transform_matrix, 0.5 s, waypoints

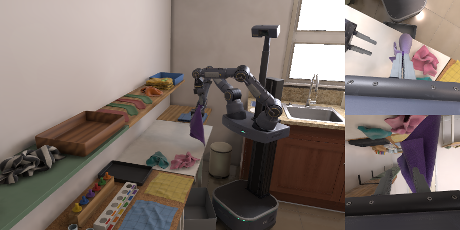R 376 -291 955, 74 60 -31, -63 78 0, 40. L 410 -170 1136, -16 8 -98, 43 90 0, 3. Base. Camera 1532 1277 1670, -49 -81 -33, -86 51 1
right matrix: -0.239 -0.631 0.738 0.376 -0.191 0.775 0.602 -0.291 -0.952 0.003 -0.306 0.955; gripper: 0.040
left matrix: -0.888 0.432 -0.156 0.410 0.426 0.902 0.076 -0.170 0.173 0.001 -0.985 1.136; gripper: 0.003
base: 0.000 0.000 0.000

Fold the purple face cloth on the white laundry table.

right matrix: -0.239 -0.631 0.738 0.375 -0.191 0.775 0.602 -0.291 -0.952 0.003 -0.306 0.955
left matrix: -0.889 0.431 -0.156 0.410 0.424 0.902 0.076 -0.170 0.173 0.001 -0.985 1.136; gripper: 0.000
